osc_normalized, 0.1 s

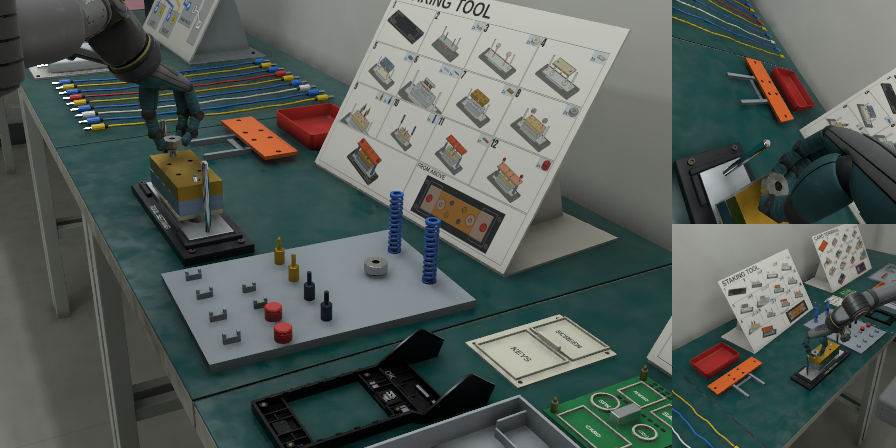R 434 102 97, 0 0 -100, 92 39 0, 19, tips 13 24 105, 18 56 105, 4 55 105. Base. Camera 176 -869 434, 42 81 -42, 89 -46 1

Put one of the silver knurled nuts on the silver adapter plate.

[-0.001, 0.001, -0.011, 0.000, 0.000, 0.000, 0.91, 0.000, 0.000, 0.000, 0.000, 0.000, 0.000, 0.000, 0.000, 0.000, 0.000, 0.000, 0.000]
